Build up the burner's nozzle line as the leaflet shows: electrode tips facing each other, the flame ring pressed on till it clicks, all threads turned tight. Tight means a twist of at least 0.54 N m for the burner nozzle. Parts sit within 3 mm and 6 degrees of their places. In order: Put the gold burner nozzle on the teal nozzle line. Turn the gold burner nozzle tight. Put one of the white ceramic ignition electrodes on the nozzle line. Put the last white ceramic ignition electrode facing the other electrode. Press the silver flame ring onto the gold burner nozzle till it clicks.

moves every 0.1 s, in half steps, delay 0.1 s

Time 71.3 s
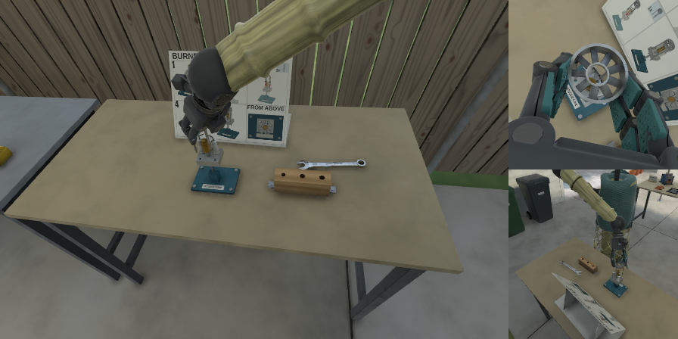C549 R457604375464582545578500562056e584500338

hold
hold
hold
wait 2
R500504500
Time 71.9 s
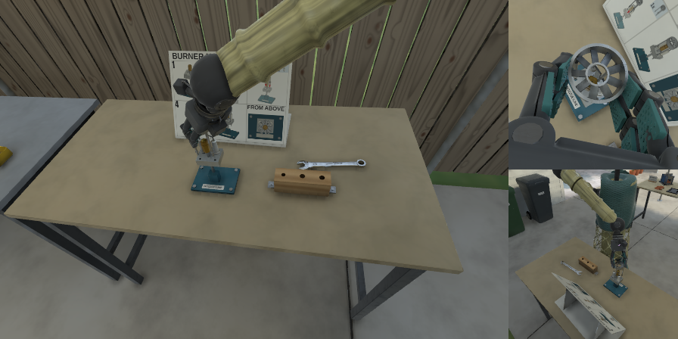C549 R457605375464582545578500562056e584500338

R500512500
R500516500
R501516498
R501516498
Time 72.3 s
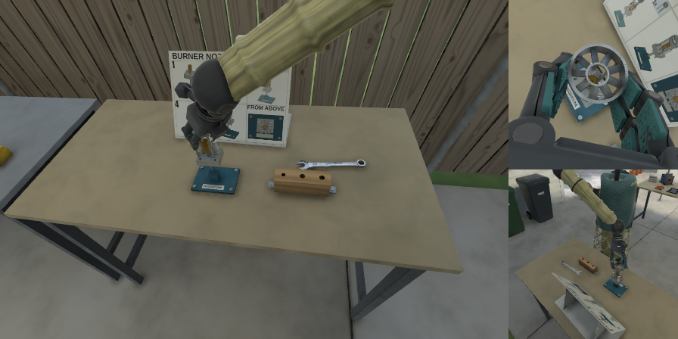C549 R458608375464582545578500562056e583501338

R501514498e497510508
R498508499
hold
hold
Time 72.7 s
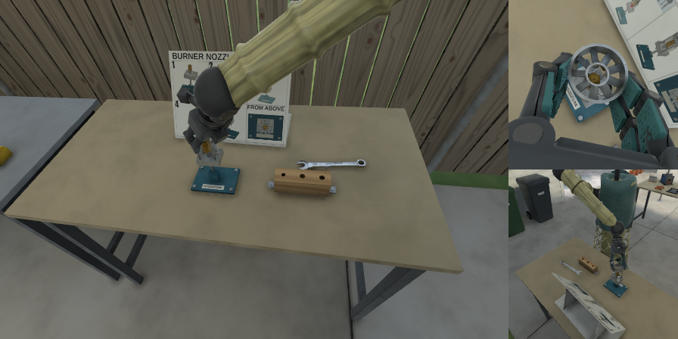C549 R457610375464582545578500562056e582502339

hold
R500504500
R500510500
R501514498
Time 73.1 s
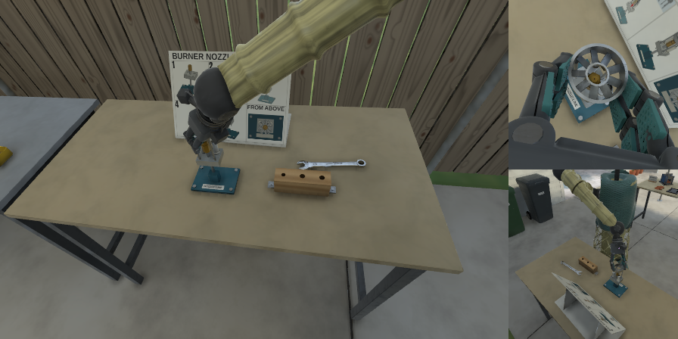C549 R457611375464582545578500562056e582502340

R500514497
R498518499
R500522500
R500522500
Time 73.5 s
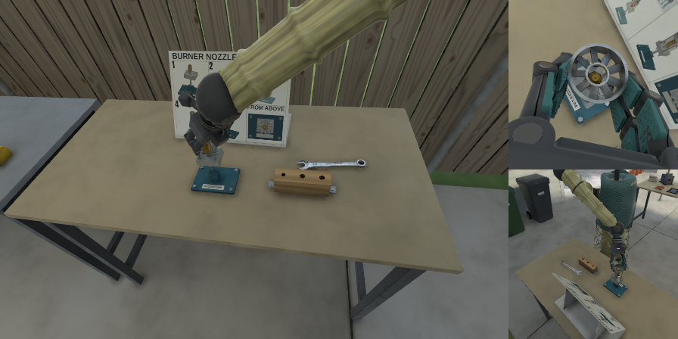C549 R458612375464581546579500562056e581502339

hold
hold
R498512499
R498506499
R498498499
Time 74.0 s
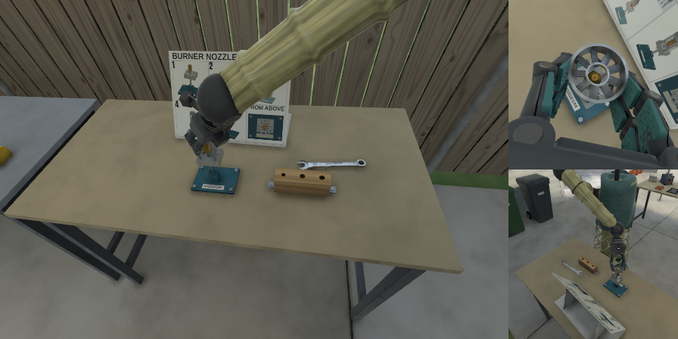C549 R458612375464581546579500562056e581502339

R498492499e505504504
hold
hold
R498494499
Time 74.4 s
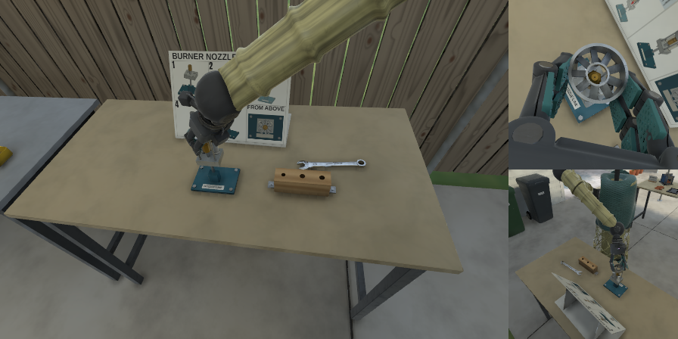C549 R458612375465582545579500562056e582503340

R498498499500498500529
hold
hold
hold
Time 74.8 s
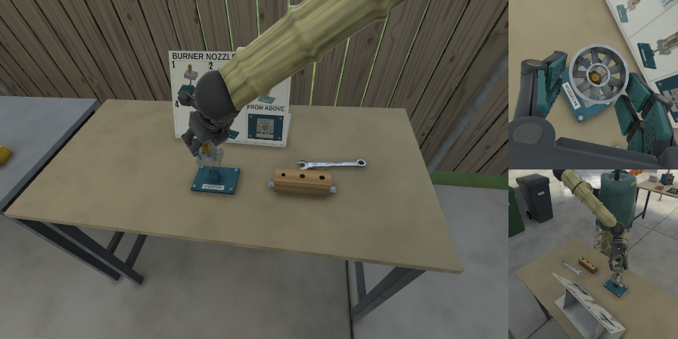C549 R457611375464582545578500562086e582503340

R500498500
R504490495
R509478487
R517460477
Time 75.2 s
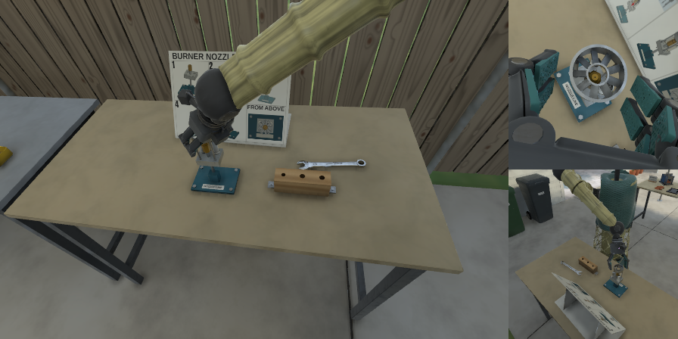C549 R458609374464582545578500562085e583501339

R521446471500500500527e534468480
R522428469e541466478
R523420472e545464473
R518422476e539466474
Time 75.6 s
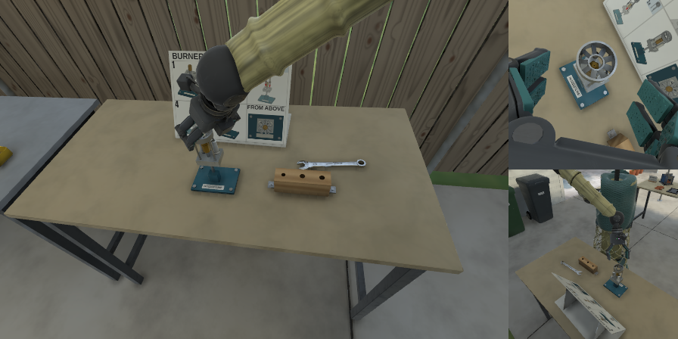C549 R463594368464582545578500563112e592493333

R514432481e533474479
R508450489
R505470494
R502486497
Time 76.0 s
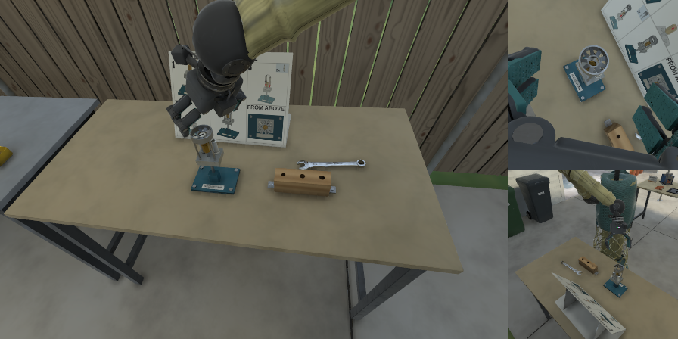C549 R466583364464582545578500562112e597488329

R501494498
hold
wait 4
R500502500
hold
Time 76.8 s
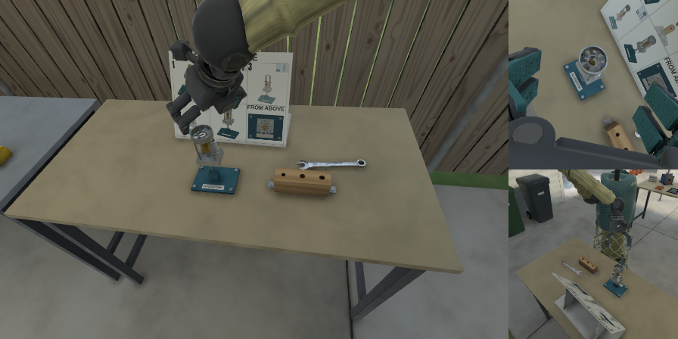C549 R466582364464582545578500562112e598488329

hold
hold
hold
hold
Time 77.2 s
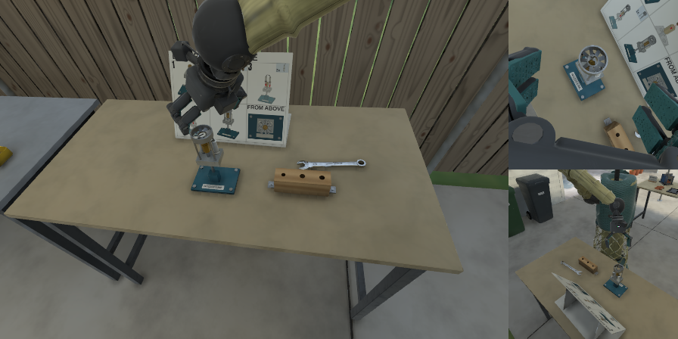C549 R466582364464582545578500562112e598488329

hold
hold
hold
hold
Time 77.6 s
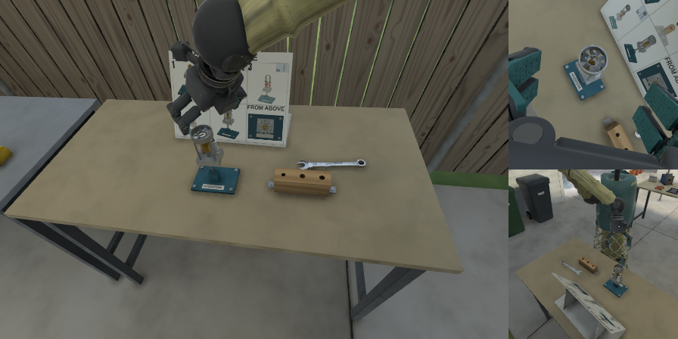C549 R466582364464582545578500562112e598488329

done
